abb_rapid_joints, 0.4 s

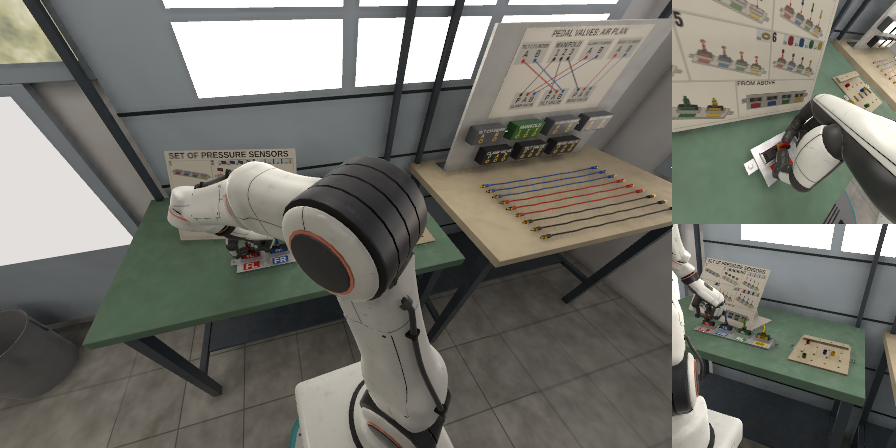R joints -36 13 106 -53 71 96, 558 248 907, 5 21 -98, 52 -84 -15, 1, tips 24 50 155, 26 80 155, 9 63 93, -14 60 83, -31 58 75. Torso joints 422. Base. Camera 19 133 1492, 68 -21 -70, -30 -95 0
MoveAbsJ [-36.5,13.4,106.1,-53.2,70.9,95.7], vmax, fine, tool0;
g_MoveTo 0.5;
Set_thumb [24.0,49.7,154.9];
Set_index [26.0,80.2,155.0];
Set_middle [9.3,62.9,92.8];
Set_ring [-14.2,59.8,83.2];
Set_little [-30.8,57.9,75.4];
Set_torso [421.9];
Set_base [0.0,0.0,0.0];

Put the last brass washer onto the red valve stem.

MoveAbsJ [-36.5,13.6,106.2,-53.2,70.8,95.8], vmax, fine, tool0;
g_MoveTo 6.5;
Set_thumb [23.8,45.3,155.0];
Set_index [24.8,87.2,156.6];
Set_middle [9.3,62.9,93.8];
Set_ring [-14.2,59.4,84.0];
Set_little [-30.3,58.0,75.3];
Set_base [0.0,0.1,0.0];
